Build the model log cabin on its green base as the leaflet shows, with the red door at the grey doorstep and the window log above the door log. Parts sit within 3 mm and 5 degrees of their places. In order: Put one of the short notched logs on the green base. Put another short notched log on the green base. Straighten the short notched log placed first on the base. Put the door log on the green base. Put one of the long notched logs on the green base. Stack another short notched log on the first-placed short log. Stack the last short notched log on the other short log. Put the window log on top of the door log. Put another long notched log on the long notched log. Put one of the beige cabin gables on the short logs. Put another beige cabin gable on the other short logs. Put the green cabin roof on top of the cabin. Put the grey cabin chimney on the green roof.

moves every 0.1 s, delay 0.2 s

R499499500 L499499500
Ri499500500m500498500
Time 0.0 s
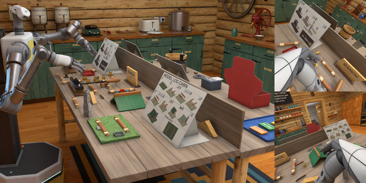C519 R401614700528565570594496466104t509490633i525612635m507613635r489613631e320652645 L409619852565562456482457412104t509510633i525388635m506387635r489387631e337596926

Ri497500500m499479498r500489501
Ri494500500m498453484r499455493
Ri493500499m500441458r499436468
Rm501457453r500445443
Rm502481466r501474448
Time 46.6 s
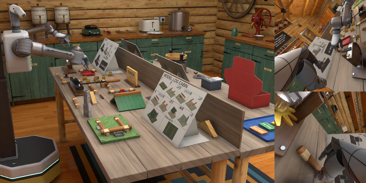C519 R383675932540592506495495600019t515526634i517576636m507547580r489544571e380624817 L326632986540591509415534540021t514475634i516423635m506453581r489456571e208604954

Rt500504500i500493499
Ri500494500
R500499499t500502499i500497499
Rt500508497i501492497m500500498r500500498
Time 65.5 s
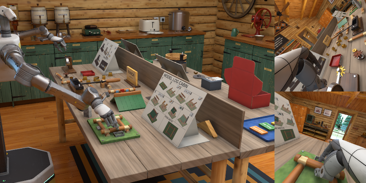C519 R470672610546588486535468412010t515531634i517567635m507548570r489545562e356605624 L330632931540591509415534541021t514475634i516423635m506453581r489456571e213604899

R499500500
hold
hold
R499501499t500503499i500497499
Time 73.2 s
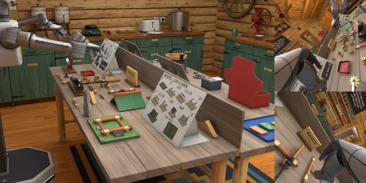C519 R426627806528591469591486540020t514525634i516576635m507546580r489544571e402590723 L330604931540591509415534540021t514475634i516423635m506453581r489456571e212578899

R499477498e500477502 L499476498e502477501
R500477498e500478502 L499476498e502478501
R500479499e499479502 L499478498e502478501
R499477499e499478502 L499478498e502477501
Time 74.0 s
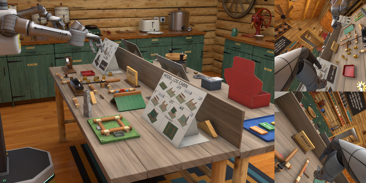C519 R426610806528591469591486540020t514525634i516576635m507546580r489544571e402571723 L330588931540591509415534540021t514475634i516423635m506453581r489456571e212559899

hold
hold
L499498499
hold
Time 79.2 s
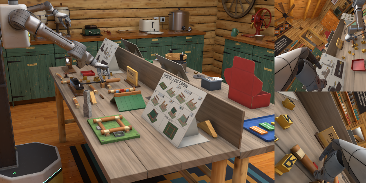C519 R435670831527591468591487540020t514525634i516576635m507546580r489544571e396598751 L339582954540591509415534540021t514475634i516423635m506453581r489456571e221554922

R498512497
R498515498t500503500i500498500
R499514499t501506500i500495500
R500510499t501506500
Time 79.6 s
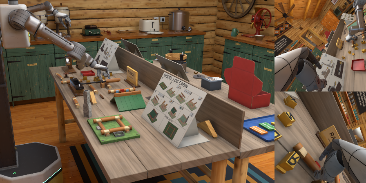C519 R435674830528591468591486540020t514525634i516576635m507546580r489544571e395599751 L339581954540591509415534540021t514475634i516423635m506453581r489456571e221554922

R500505499t501505500i500495500
Rt501505500i500495500
Rt500501500i500499500
Rt501507498i501493498r500500499
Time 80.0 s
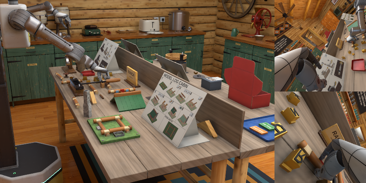C519 R435678830528591468591486540012t515531635i516572636m507546580r489544571e393602753 L339581954540591509415534540021t514475634i516423635m506453581r489456571e221554922

Rt501513496i502487496m500500497r500500497
Rt502518494i503482494
R499499499500501500500t501517495i502484495m500500496r500500497
R500499500500503500500t501515496i502486496m500500497r500500497
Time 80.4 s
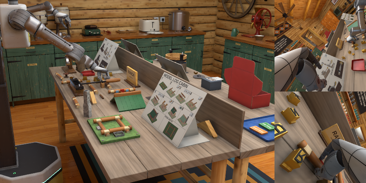C519 R435678830528591468590486540010t515532634i517570635m507547578r489544569e393602753 L339582954540591509415534540021t514475634i516423635m506453581r489456571e222554922

R501498502500506500500t501509498i501491498m500500497r500500497e497498513
R502497504500508500500t501507498i501493498m500500497r500500497
R503496507500510500500t501508498i501492498m500500497r500501497
R503496511501511500500t501508498i501493498m500500497r500501497
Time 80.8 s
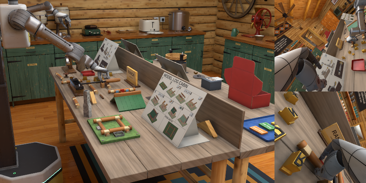C519 R435678831526591467592487537010t516532634i517570635m507547575r489544566e392602755 L339581954540591509415534541021t514475634i516423635m506453581r489456571e221554922

R503496514502512500500t501510498i501491498m500500497r500501497
R502496516502511500500t501512497i501489497m500500497
R502495517502511500500t501513497i501488497m500501498r500501498
R502495517503511500500t501515496i502486496m500501498
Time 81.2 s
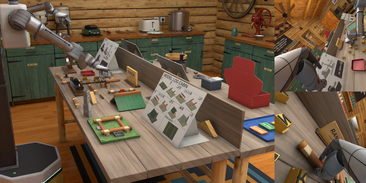C519 R437677836520591465597487520010t515532634i517571635m507547570r489545562e388602764 L339582954540591509415534540021t514475634i516423635m506453581r489456571e221554922

R501495519503510499500t501516495i502484495r500502499e481490538
R497494523504507499500t502517495i503483495m500501499e484485537
R494490527505503499500t501517495e488483534
R493485527505501500500t501517495e492480528
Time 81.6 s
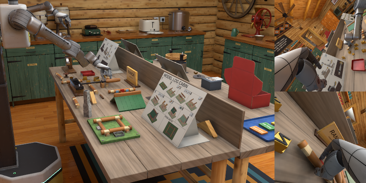C519 R437676844514593465599487505010t516533634i516570635m507548568r489546560e381600778 L339581954540591509415534540021t514475634i516423635m506453581r489456571e221553922

R494479523504500500500t501517495e500477520
R495467512503497500500t501517495e520474500
R495458500501492500500t501517495e535474480
R493465493500486500500t501517495e535479471
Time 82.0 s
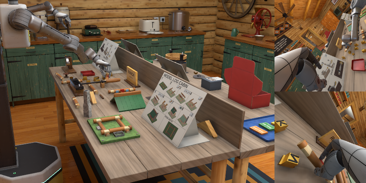C519 R435670855514595471599486502010t516533634i517570635m507548568r489547560e379592788 L339582954540591509415534540021t514475634i516423635m506453581r489456571e221553922

R490481490499482501500t501517495e527487471
R489491491499480501500t501517495e522491473
R489493492499480501500t502517495e519491474
R489493492499480500500t502517495e517491475
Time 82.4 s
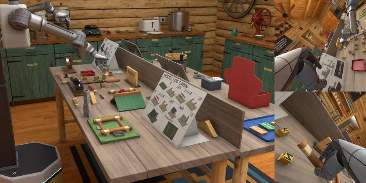C519 R432658853520595474596486522010t516533634i517570635m507548568r489547560e393583777 L339581954540591509415534541021t514475634i516423635m506453581r489456571e221553922

R490493491500480500500t502517495e516490475
R490493490500480500500t502517495e515489475
R490493490500480501500t502517495e514488476
R490493490499480501500t502517495
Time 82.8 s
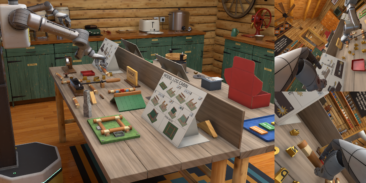C519 R428656851527594480586485549010t516533634i517570635m507548568r489547560e401579766 L339582954541591509415534540021t514475634i516423635m506453581r489456571e221554922

R490493491499480500500t502517495
R490493491500480500500t502517495
R489493491500479500500t502517495
R490493491500479500500t502517495e509486479
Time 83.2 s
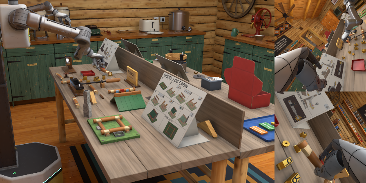C519 R424653848532594487569486571010t516533634i517570635m507548568r489547560e406574756 L339581954540591509415534540021t514475634i516423635m506453581r489456571e221554922

R490493490500480500500t502517495e508485480
R491492490500480500500t502517495e507486480
R490493491500480500500t502517495e506488480
R490493491500479500500t502517495
